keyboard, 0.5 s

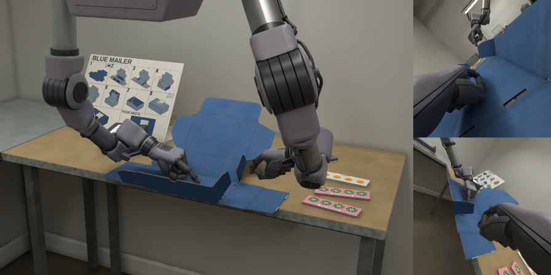R 162 534 1214, -12 96 26, -42 -29 86, 0, tips 33 79 94, 26 110 121, 5 40 64, -11 37 58, -27 36 54. L -67 630 1430, 41 91 -9, -82 41 40, 0, tips 32 -79 92, 26 -110 121, 5 -41 64, -11 -37 59, -27 -36 55. Base. Camera 1415, 0 32 95, 100 -1 0

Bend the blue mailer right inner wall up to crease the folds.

R> a1 f85 s58 i10 e6 j4
